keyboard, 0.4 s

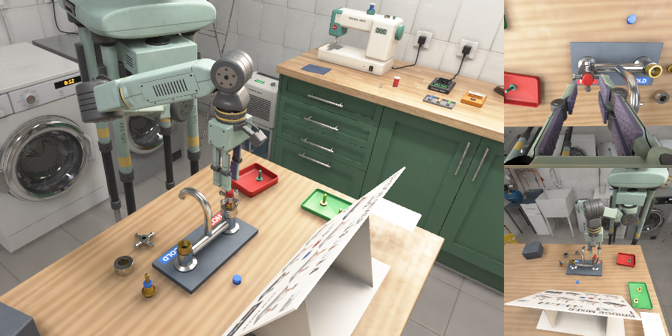R -24 511 711, -1 100 -1, -59 -1 -80, 32. Base. Camera 681, 3 56 83, 100 -6 0

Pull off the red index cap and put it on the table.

> a1 f14 w1
